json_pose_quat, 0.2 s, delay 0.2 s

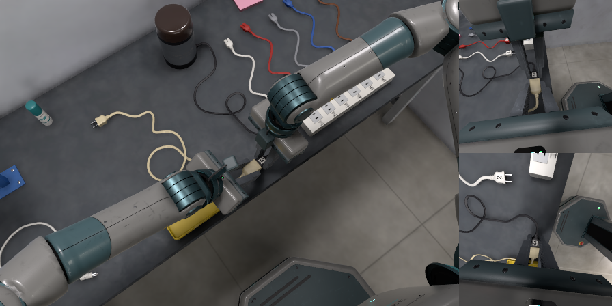R 495 -96 52, -1 16 -99, -100 -3 0, 21. L 493 -50 55, 4 -65 -76, -100 -7 0, 28. Camera 292 141 944, 28 -19 -94, -58 -82 -1
{"right": {"position": [0.495, -0.096, 0.052], "rotation": [0.054, -0.715, 0.695, 0.059], "gripper": 0.021}, "left": {"position": [0.493, -0.050, 0.055], "rotation": [0.236, 0.684, -0.641, 0.254], "gripper": 0.028}}

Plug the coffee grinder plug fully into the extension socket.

{"right": {"position": [0.499, -0.091, 0.053], "rotation": [0.055, -0.751, 0.655, 0.068], "gripper": 0.001}, "left": {"position": [0.493, -0.054, 0.055], "rotation": [0.239, 0.684, -0.640, 0.257], "gripper": 0.000}}
